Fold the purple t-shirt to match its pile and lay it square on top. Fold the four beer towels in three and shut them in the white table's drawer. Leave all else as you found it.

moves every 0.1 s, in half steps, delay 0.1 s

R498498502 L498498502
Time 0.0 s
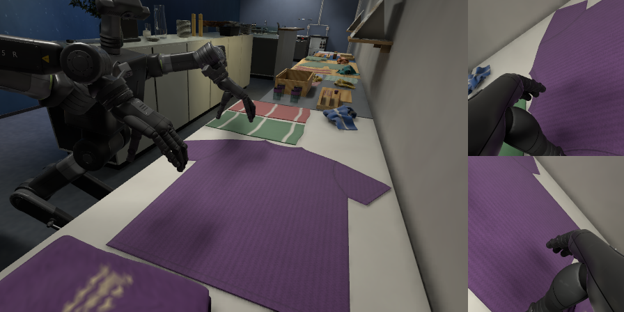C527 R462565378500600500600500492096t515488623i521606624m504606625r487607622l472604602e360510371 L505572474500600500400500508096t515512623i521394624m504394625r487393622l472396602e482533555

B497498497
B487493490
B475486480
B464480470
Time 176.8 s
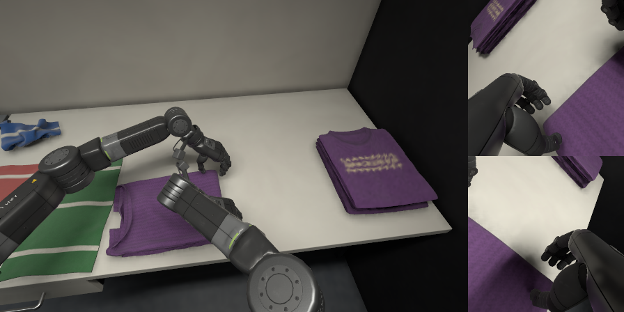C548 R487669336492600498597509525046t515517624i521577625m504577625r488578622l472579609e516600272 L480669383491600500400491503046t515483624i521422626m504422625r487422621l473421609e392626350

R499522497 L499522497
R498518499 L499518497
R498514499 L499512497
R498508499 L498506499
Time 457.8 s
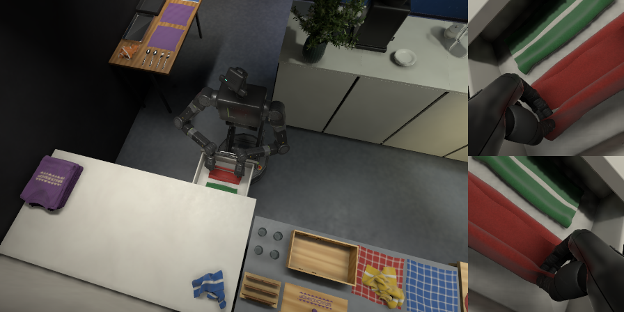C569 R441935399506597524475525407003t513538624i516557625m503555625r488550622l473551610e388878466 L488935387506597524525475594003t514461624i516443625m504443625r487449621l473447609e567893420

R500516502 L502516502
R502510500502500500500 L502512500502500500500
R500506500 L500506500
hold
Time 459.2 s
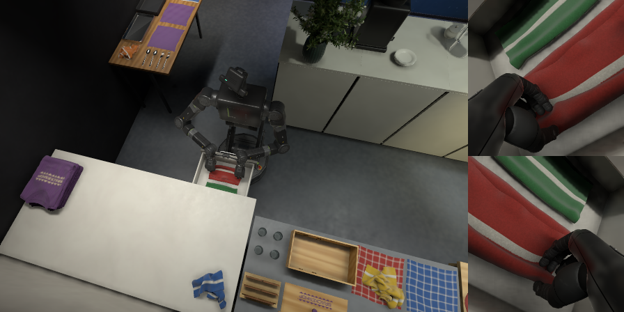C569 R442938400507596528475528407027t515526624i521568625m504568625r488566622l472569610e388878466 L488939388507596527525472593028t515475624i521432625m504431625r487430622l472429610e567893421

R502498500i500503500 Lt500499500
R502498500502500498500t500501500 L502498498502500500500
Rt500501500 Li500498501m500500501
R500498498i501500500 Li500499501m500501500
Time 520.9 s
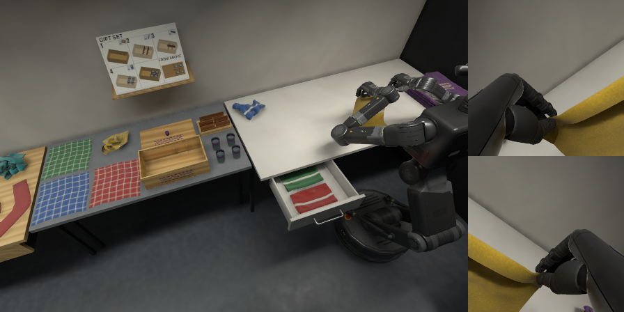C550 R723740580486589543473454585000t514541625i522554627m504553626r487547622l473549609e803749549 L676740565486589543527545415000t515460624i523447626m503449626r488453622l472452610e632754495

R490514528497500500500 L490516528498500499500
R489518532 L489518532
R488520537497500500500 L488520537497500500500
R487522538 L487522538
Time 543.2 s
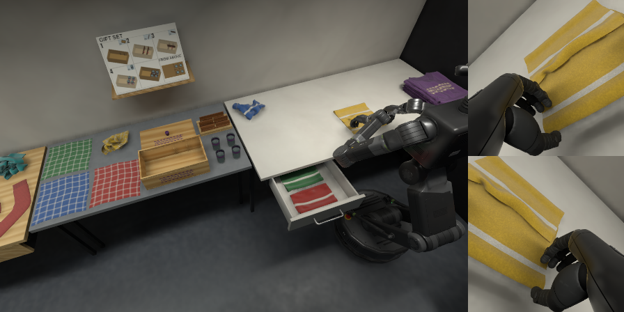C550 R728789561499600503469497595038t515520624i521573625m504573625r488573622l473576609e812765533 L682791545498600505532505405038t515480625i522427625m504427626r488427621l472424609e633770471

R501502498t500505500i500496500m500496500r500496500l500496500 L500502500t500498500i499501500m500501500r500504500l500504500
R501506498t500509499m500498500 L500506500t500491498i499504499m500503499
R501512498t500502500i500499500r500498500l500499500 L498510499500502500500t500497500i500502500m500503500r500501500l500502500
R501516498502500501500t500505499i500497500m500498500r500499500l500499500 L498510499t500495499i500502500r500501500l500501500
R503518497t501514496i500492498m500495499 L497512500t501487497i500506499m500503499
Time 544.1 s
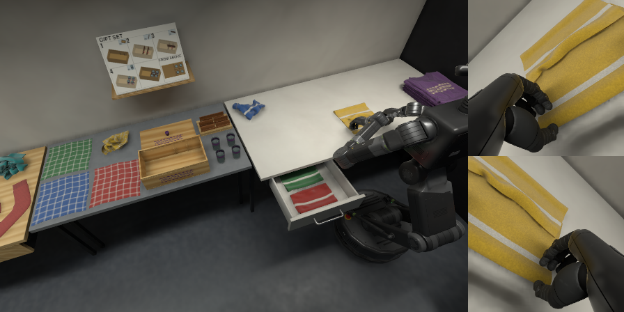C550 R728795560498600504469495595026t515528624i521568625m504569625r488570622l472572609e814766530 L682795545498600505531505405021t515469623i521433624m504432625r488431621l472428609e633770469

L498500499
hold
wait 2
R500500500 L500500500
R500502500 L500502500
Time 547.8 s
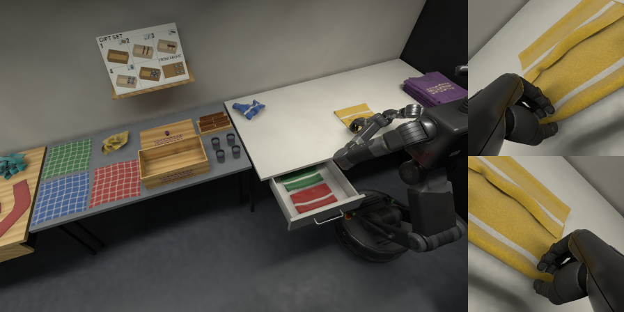C550 R728798560498600505469494595011t516532625i522558626m504558625r488556622l472557610e815767529 L681797546499600506531506405010t515466625i521441626m504441626r488443622l472441609e633771468

Rt499507499i500492499m500495500r500495500l501494500 Li500508499r500505500l500506500
Rt499506500i500493499m500495500r500495500l501495500 Lt500492499i500503499r500505500l500506500
Rm500495500r500495500 Lt500494499i499504499r500502500l500502500
Rt500502499i500499499m500494500r500496500 Lt502482494i499511496m500504499r500501500l500499500
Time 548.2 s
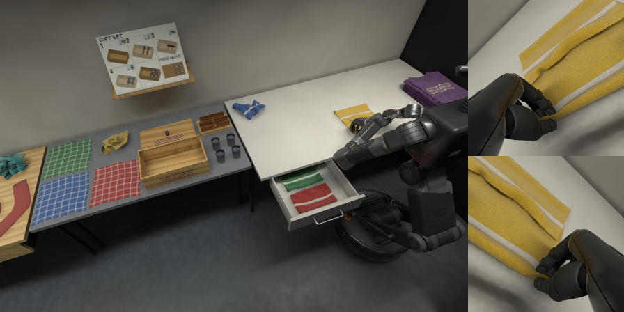C550 R728797560498600505469494595004t515535626i521553626m504554626r488550622l473550610e815767529 L681797545499600505531506405005t515462626i522443627m504440625r488448622l472449609e633771468

R501506498t500512496i499492497m500497498 Lt503470486i498518493m500508497
Rt502527490i498485494m501494496 Lt505462480i498523490m501510496l500499500
R501504498t504539483i498481491m501491495 Lt505463480r500501500
Rt505542480i498479490m501490495
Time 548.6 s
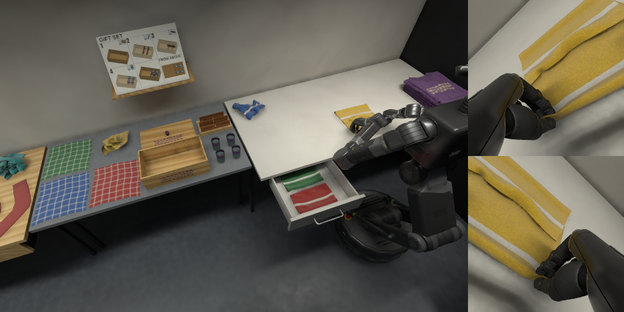C550 R728797560498600505469495595002t515535626i520550625m504552625r488547622l473549610e815767529 L681797545499600505531506405002t514459625i521443626m504442625r488448622l472447609e633771468

R500504500t505541480
hold
Ll500501500
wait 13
R499498502498500499500 L499498502497500500500
R497490503 L499488502494500501500
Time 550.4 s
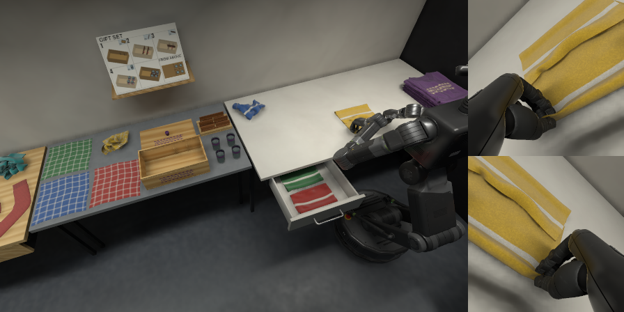C550 R728797560498600505469495595001t516537625i522551626m505553626r488547622l473549610e815767529 L681797545499600505531506405001t515459625i521443627m505442625r487449622l472448609e633771468

R496478507496500499500 L498478506493500499500
R497468510494500498500 L497468510494500498500
R496458515494500498500 L496458515494500498500
R493454518493500496500 L493454521493500499500
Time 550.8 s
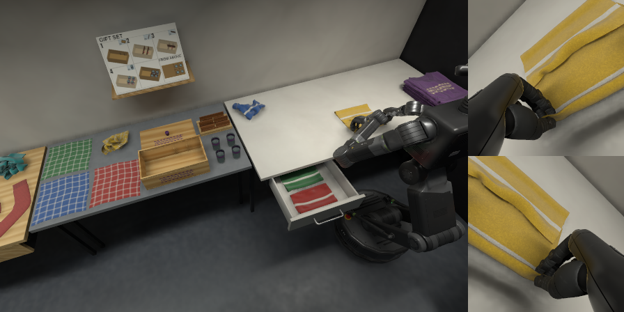C550 R728793561499600502469498595000t516537625i522552626m505553626r488547622l473549610e813766532 L681794546499600501531502405001t515459625i521443627m505442625r487449622l472448609e633770471

R491454526493500496500 L493454528491500498500
R489458532493500496500 L490458534491500498500
R488464537493500499500 L488464539493500496500
R488468539493500499500 L486470543493500496500
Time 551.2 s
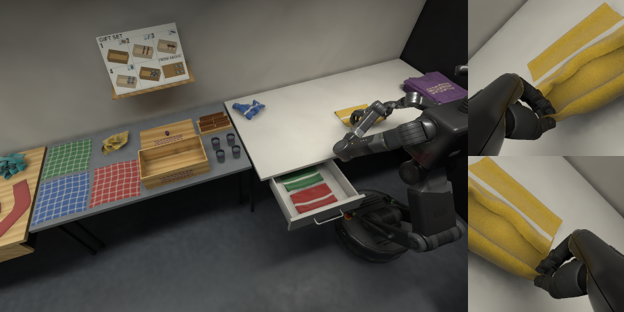C550 R726785566502600497469504595000t516537625i522552626m505553626r488547622l473549610e807763537 L679785552501600496531496405001t515459625i521443627m505442625r487449622l472448609e634767480

R486476543491500498500 L486476545491500498500
R486480545491500495500 L485480547491500498500
R485488547493500496500 L486488548491500498500
R485496547494500498500e479480522 L485496547493500496500e504478532
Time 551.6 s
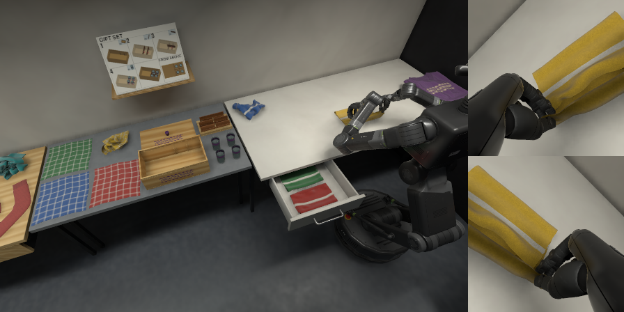C550 R723780575504599490469510595000t516537625i522551626m505553626r488547622l473549610e801759543 L676780561503599489531489405001t515459625i521443627m505442624r487449622l472448609e636763489

R486506545493500499500 L485506547494500498500
R486512545493500499500 L485514547496500499500
R487518544496500499500 L486520545496500499500
R487522541498500499500 L486524543
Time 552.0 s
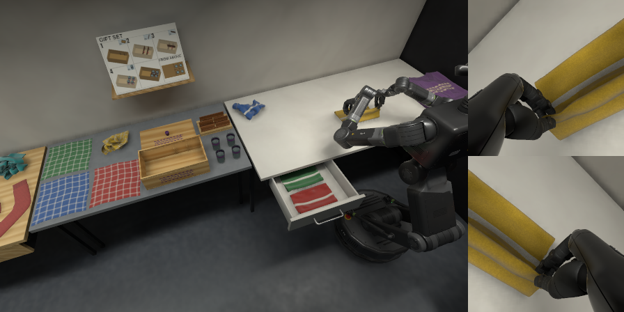C550 R720781585505599485469516594000t516537625i522551626m505553626r488547622l473549610e796755547 L673781571505599484531484406001t515459625i521444627m505442624r487449622l472448609e638759495

R489528535 L487526538
R490532531500500500500 L489530532500500500500
R492530525 L492530525
R493528521 L493530521
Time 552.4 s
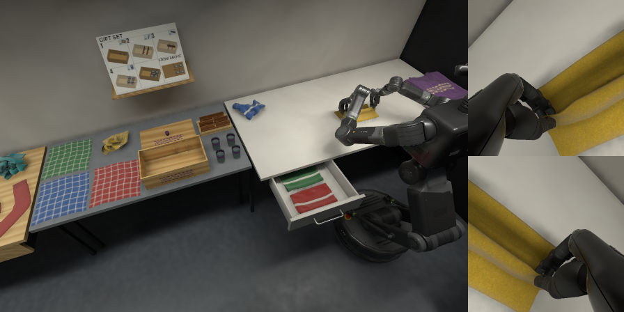C550 R717787593506598483469518594000t516537625i522551626m505553626r488547622l473549610e792755547 L670787580505598482530482406001t515459625i521444626m505442624r487449622l472448609e640758498

R494522513 L496524515
R496516507 L498516509
R500508503 L499506504
L500502500
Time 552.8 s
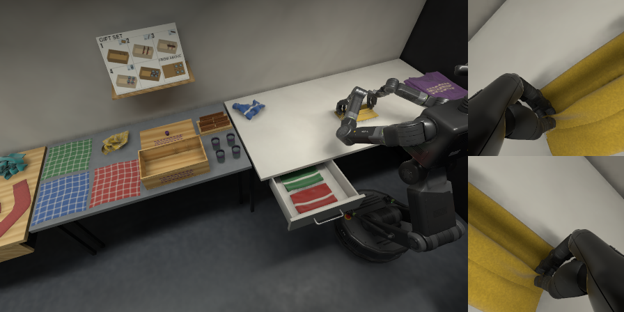C550 R716792597506598483469518594000t516537625i522551626m505553626r488547622l473549610e791756547 L669792583505598482530482406001t515459625i521444627m505442624r487449622l472448609e642758499

hold
L500498497
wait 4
L501496496
hold
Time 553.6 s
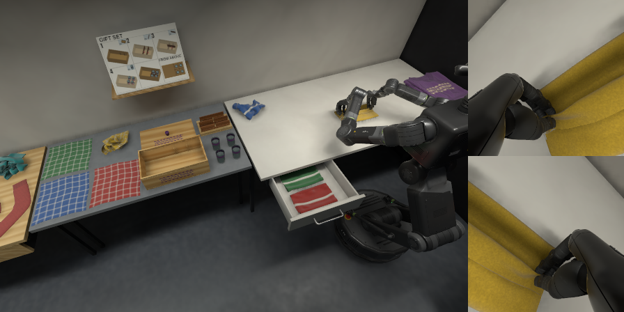C550 R716792597506598483470518594000t516537625i522551626m505553626r488547622l473549610e791756547 L669793584505598483530482406001t515459625i521444627m505442624r487449622l472448609e642758499

L500498497
hold
hold
R500498497504500501500t503535483i497481492m500492496r500502500l499502500 L501498498504500501500t504468483i499519491m500506497r500499500l500498500
R501496496507500504500t501515493i499500499m499504498r499511501l498508501 L501498496509500502500t502489494i499505497m499497500r499489501l499491501
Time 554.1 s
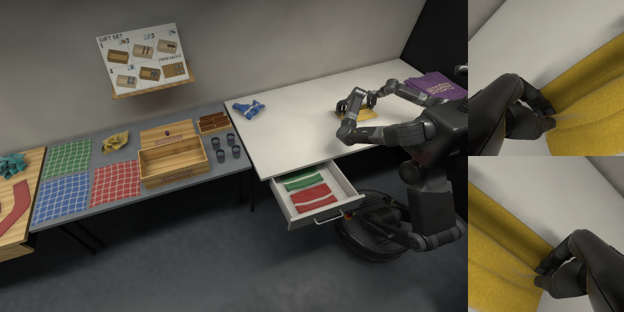C550 R716792597506598484470517594000t516537625i522551626m505553626r488547622l473549610e791756547 L669792583505598483530482406001t515459625i521444627m505442624r487449622l472448609e642758499

R502498494512500505500t499490499i499516500m499518500r499522502l498521501 L502498494513500503500t500514499i498488499m499486500r500483500l499482501
R502496494516500506500t498481499i500522499m499522500r500521500l500525500 L501496496516500506500t499523500i496481500m499486501r501481499l499481500
R502498494517500504500t499477500i499521498m500518500r501513499 L501498496516500506500t500525500i498480499m500486500r501488499l501485499
R502498494517500504500t500486500i499512499m500508500r501508498 L502498494517500504500t500515500i499489499m500493500r500491499
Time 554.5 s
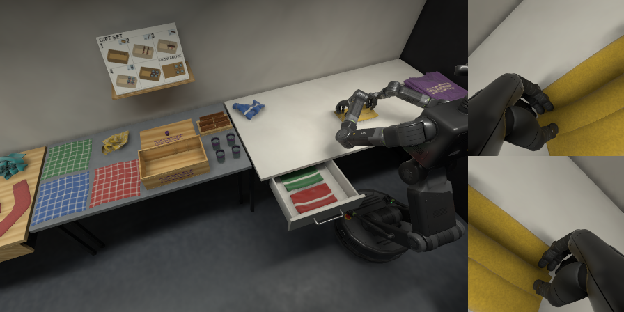C550 R716792596502600493469507595029t515526624i522568626m504571625r487568623l471572610e794758545 L669792583502600492531492405029t515474624i522430626m504429625r488431622l471429610e640760495

R499498494518500507500t500496500i499504500m500501500r500506499l501504499 L502498494519500505500t500504500i500497500m500497500l501495499
R501498493518500507500t500501500 L501498493519500505500r500497500
R502496494516500506500 L499498494519500505500i500501500m500501500
R502498494516500506500 L502498494517500504500t500499500i500501500m500501500
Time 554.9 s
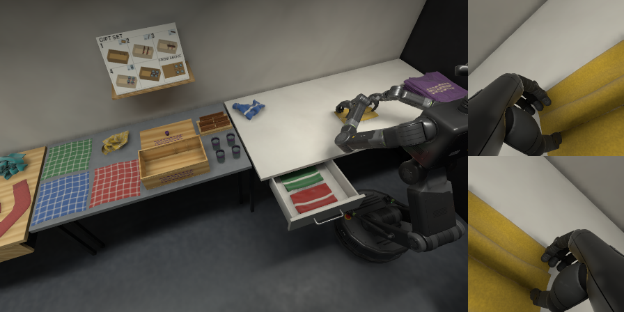C550 R716792596498600506469494595042t515518624i521576625m504575625r487575621l472578609e797760542 L669792583498600506531506405043t515482624i521424626m504424625r488425621l473423609e639763490

R501498496515500504500 L502498494515500504500
R502500494510500503500 L501498496510500503500e492502491
R501498496
R500498497
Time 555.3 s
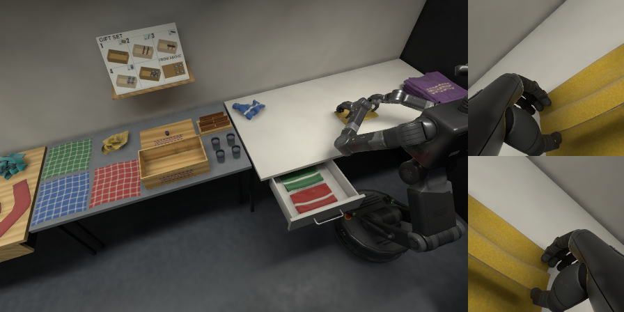C550 R717792596495599514469485594042t515518624i521576625m504575625r487575621l472578609e800762540 L669792582495599515530515406042t515482624i521425625m504425625r488424622l473422609e638765487

hold
hold
hold
R500496500503500500500t500494500i500505500m500506500r500506500l500505500e503494503 L500498500502500501500t500506500i500494500m500494500r500494500l500494500
R499496504504500501500t500492500i500508500m500509500r500509500l500507500 L497496503503500503500t500508500i500492500m500492500r500492500l500492500
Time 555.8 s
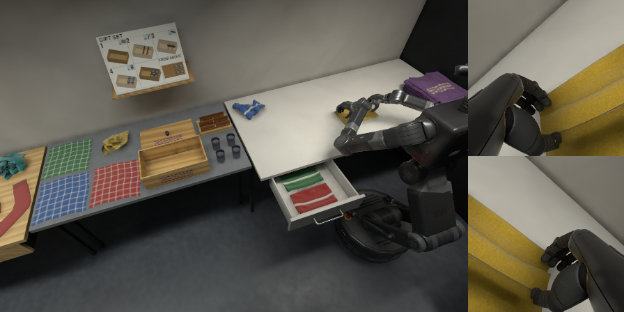C550 R716792596495599514469485594042t515518624i521576625m504575625r487575621l472578609e800763540 L669792583495599515530516406042t515482624i521425625m504425625r488424622l473422609e637765487

R499498507506500502500 L498496506504500501500l500493500
R498498509506500502500l500504500 L498496509506500502500
R495496512506500502500m500501500 L497496513506498502500
R493496515504500501500 L496496515504498501500m500499500
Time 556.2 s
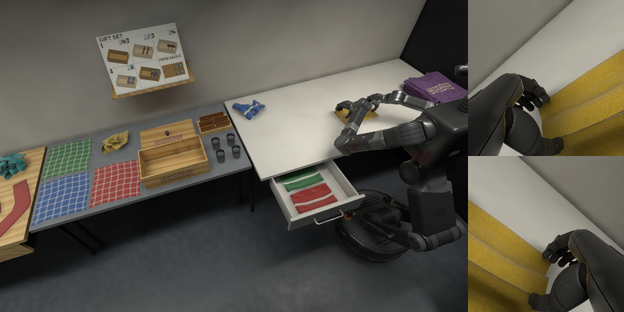C550 R716792598494598518470481593058t515511624i521583625m504584625r487584621l472586609e801762540 L669792584494598518530519407057t515489624i521417625m504417625r488417622l473414609e637765487

R493496518 L494496516503500500500
R495496519503500500500 L493498518
R496496517 L493498518
R494498516 L494496516
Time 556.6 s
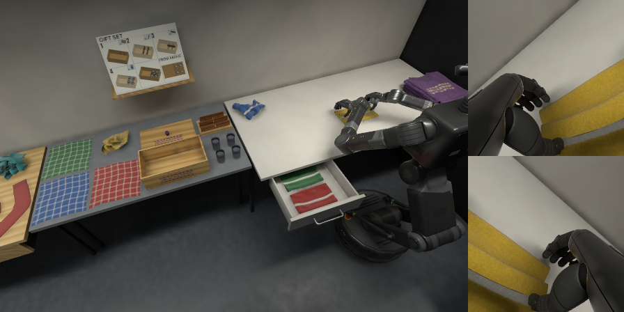C550 R715792602494598520470479593058t515510624i521583625m504584625r487584621l472586609e799762541 L667792588494598519530520407058t515490624i521417625m504416625r488417622l473414609e638764488

R494498516 L496496517
R494498516 L494498516
R495496519 L493496518
R495494519 L494496516
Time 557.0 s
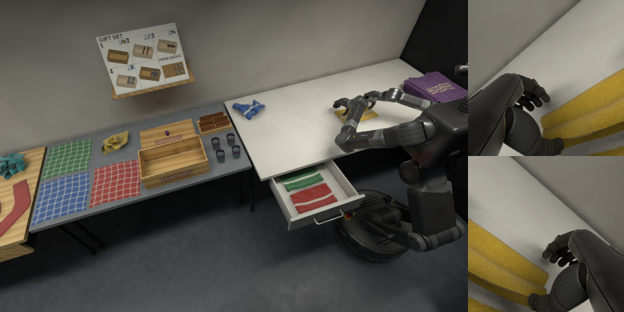C550 R713792606494598520470479593058t515510624i521583625m504584625r487584621l472586609e797761542 L666792592494598519531520407058t515490624i521417625m504416625r488417622l473414609e639763491

R494494516 L496494517
R494496516 L494496516
R494494516 L493494518
R494492516 L493494518
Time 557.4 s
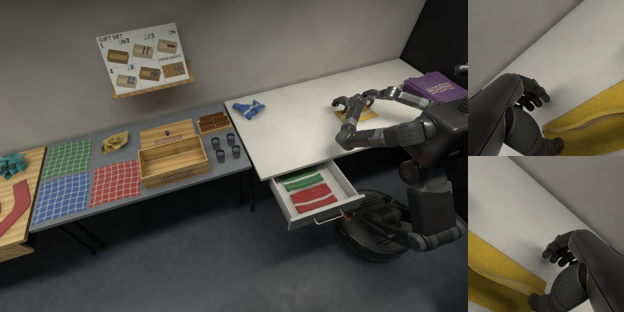C550 R712791610494598520470479593058t515510624i521583625m504584625r487584621l472586609e795760543 L665791596494598519531520407058t515490624i521417625m504416625r488417622l473414609e640762493

R494492516 L494492516
R494492516 L496490515
R496492515 L496490515
R497490510 L497492510
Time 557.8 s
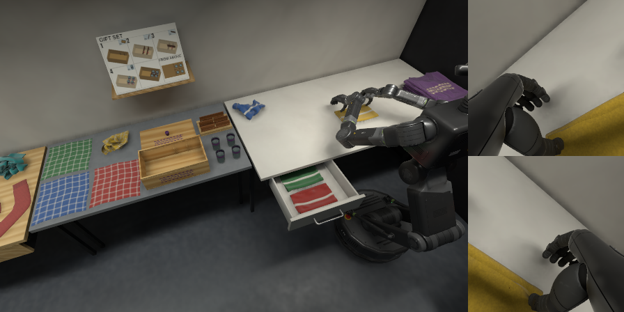C550 R711790613494598520470479593058t515510624i521583625m504584625r487584621l472586609e792758545 L664790600494598519530520407058t515490624i521417625m504416625r488417622l473414609e641760496

R498492509 L496494507
R499494504 L499494504
hold
L500496500
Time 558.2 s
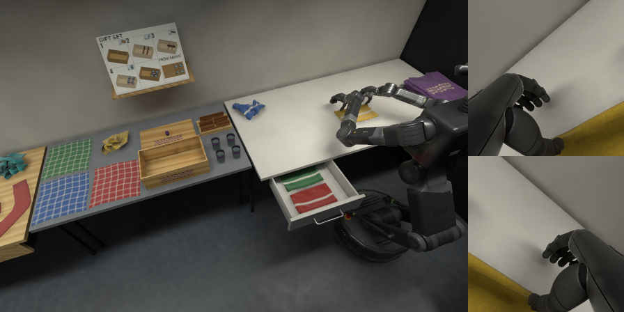C550 R710789615494598520470479593058t515510624i521583625m504584625r487584621l472586609e791757546 L663789602494598519531520407058t515490624i521417625m504416625r488417622l473414609e642759497

hold
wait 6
R499496504t500506500i500495500m500495500r500495500l500495500 L499498504t500495500i500505500m500505500r500505500l500506500
R495496512 L497498510502500501500
R493496518499500502500i500495500m500495500r500495500l500496500 L496496517t500495500i500505500m500505500r500505500l500505500
